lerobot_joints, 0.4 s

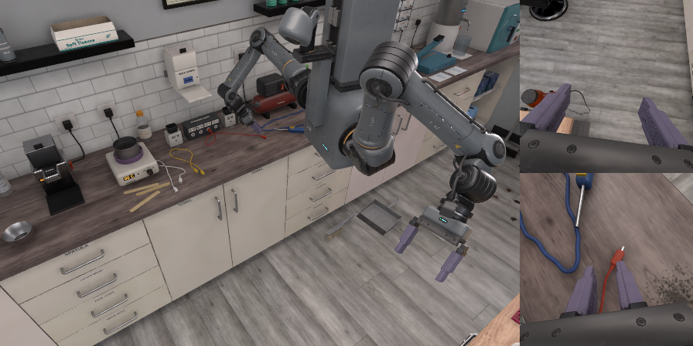R joints -23 108 -24 106 -70 19 112, 139 -557 51, -54 10 -83, 18 98 0, 29. L joints 160 12 56 137 78 24 -67, 121 582 387, 62 27 -74, 26 -96 -14, 94. Torso joints 770. Base. Camera 601 893 1047, -23 -72 -65, -95 32 -2
{"right_j1.pos": -23.3, "right_j2.pos": 108.2, "right_j3.pos": -24.2, "right_j4.pos": 106.3, "right_j5.pos": -70.3, "right_j6.pos": 19.1, "right_j7.pos": 112.0, "right_grip.pos": 30, "left_j1.pos": 159.8, "left_j2.pos": 11.7, "left_j3.pos": 55.6, "left_j4.pos": 137.2, "left_j5.pos": 78.1, "left_j6.pos": 24.0, "left_j7.pos": -66.8, "left_grip.pos": 100, "t1.pos": 769.6, "forward.pos": 0.0, "left.pos": 0.0, "turn_left.pos": 0.0}

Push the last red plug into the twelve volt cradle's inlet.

{"right_j1.pos": -24.1, "right_j2.pos": 106.5, "right_j3.pos": -28.9, "right_j4.pos": 94.8, "right_j5.pos": -69.0, "right_j6.pos": 40.9, "right_j7.pos": 125.2, "right_grip.pos": 30, "left_j1.pos": 159.8, "left_j2.pos": 11.7, "left_j3.pos": 55.6, "left_j4.pos": 137.3, "left_j5.pos": 78.1, "left_j6.pos": 24.0, "left_j7.pos": -66.8, "left_grip.pos": 100, "t1.pos": 770.0, "forward.pos": 0.1, "left.pos": 0.0, "turn_left.pos": 0.0}
